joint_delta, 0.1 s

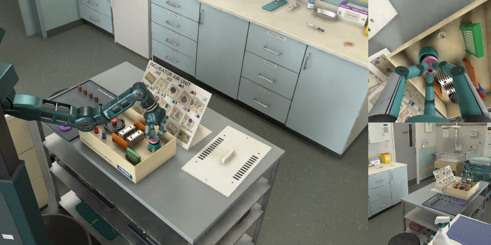R joints 75 61 65 -12 -90 -164, 213 -591 133, 1 4 -100, 9 99 4, 10, tips 0 -12 152, 12 7 152, -12 7 151. Torso joints 602. Base. Camera -1070 -787 1308, 76 4 -65, 9 -100 4

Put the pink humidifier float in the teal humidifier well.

R499497506497507501490t501509496i486490491m512495493 B500500500
